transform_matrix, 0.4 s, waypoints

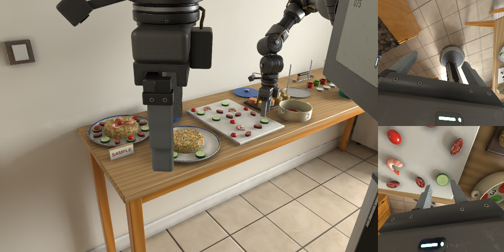R 199 -515 66, 0 0 -100, -47 -88 0, 46. L 513 369 441, 0 0 -100, 0 -100 0, 110. Camera 477 669 604, 4 -89 -46, -100 -5 1
right matrix: 0.883 -0.469 -0.003 0.199 -0.469 -0.883 0.001 -0.515 -0.003 0.000 -1.000 0.066; gripper: 0.046
left matrix: 1.000 0.000 0.000 0.513 0.000 -1.000 -0.001 0.369 0.000 0.001 -1.000 0.441; gripper: 0.110

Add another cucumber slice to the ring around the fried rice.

right matrix: 0.885 -0.465 -0.003 0.196 -0.465 -0.885 -0.002 -0.518 -0.001 0.003 -1.000 0.064
left matrix: 1.000 0.000 -0.001 0.514 0.000 -1.000 -0.001 0.370 -0.001 0.001 -1.000 0.441
